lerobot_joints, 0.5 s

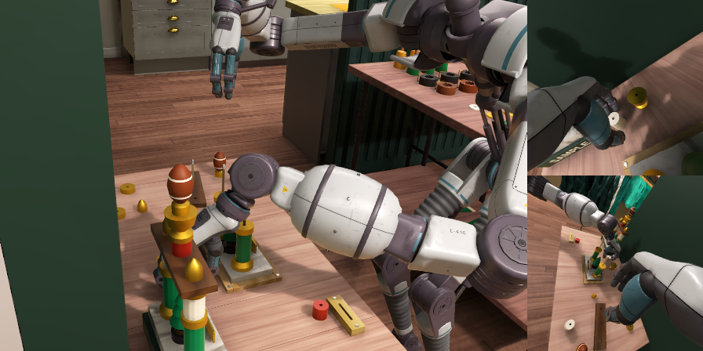R joints 94 55 -42 118 87 -81 1, 653 -183 297, 0 0 -100, 58 82 0, 48, tips 21 24 153, 33 92 155, 9 92 155. L joints 83 38 -54 94 36 -74 45, 858 175 40, 0 0 -100, -100 1 0, 46, tips 21 -25 153, 34 -91 155, 9 -91 155. Torso joints 380. Base. Camera 1096 944 698, -39 -79 -47, -91 41 6
{"right_j1.pos": 93.6, "right_j2.pos": 55.2, "right_j3.pos": -42.2, "right_j4.pos": 118.2, "right_j5.pos": 86.5, "right_j6.pos": -81.4, "right_j7.pos": 0.7, "right_grip.pos": 40, "right_thumb_x.pos": 21.4, "right_thumb_y.pos": 23.7, "right_thumb_z.pos": 153.3, "right_index_x.pos": 33.4, "right_index_y.pos": 92.0, "right_index_z.pos": 154.7, "right_middle_x.pos": 9.1, "right_middle_y.pos": 91.9, "right_middle_z.pos": 154.8, "left_j1.pos": 83.4, "left_j2.pos": 37.8, "left_j3.pos": -54.4, "left_j4.pos": 94.4, "left_j5.pos": 35.6, "left_j6.pos": -74.0, "left_j7.pos": 45.1, "left_grip.pos": 39, "left_thumb_x.pos": 21.3, "left_thumb_y.pos": -25.2, "left_thumb_z.pos": 153.1, "left_index_x.pos": 34.1, "left_index_y.pos": -91.5, "left_index_z.pos": 155.0, "left_middle_x.pos": 8.6, "left_middle_y.pos": -91.5, "left_middle_z.pos": 154.6, "t1.pos": 379.8, "forward.pos": 0.0, "left.pos": 0.0, "turn_left.pos": 0.0}

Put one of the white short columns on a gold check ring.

{"right_j1.pos": 93.6, "right_j2.pos": 55.2, "right_j3.pos": -42.2, "right_j4.pos": 118.2, "right_j5.pos": 86.5, "right_j6.pos": -81.4, "right_j7.pos": 0.7, "right_grip.pos": 40, "right_thumb_x.pos": 21.3, "right_thumb_y.pos": 23.8, "right_thumb_z.pos": 153.4, "right_index_x.pos": 33.4, "right_index_y.pos": 92.0, "right_index_z.pos": 154.0, "right_middle_x.pos": 9.1, "right_middle_y.pos": 92.5, "right_middle_z.pos": 154.1, "left_j1.pos": 83.4, "left_j2.pos": 37.8, "left_j3.pos": -54.4, "left_j4.pos": 94.4, "left_j5.pos": 35.6, "left_j6.pos": -74.0, "left_j7.pos": 45.2, "left_grip.pos": 25, "left_thumb_x.pos": 21.5, "left_thumb_y.pos": -32.7, "left_thumb_z.pos": 153.1, "left_index_x.pos": 34.1, "left_index_y.pos": -80.3, "left_index_z.pos": 155.0, "left_middle_x.pos": 8.6, "left_middle_y.pos": -82.7, "left_middle_z.pos": 154.6, "t1.pos": 379.9, "forward.pos": 0.2, "left.pos": 0.0, "turn_left.pos": 0.0}
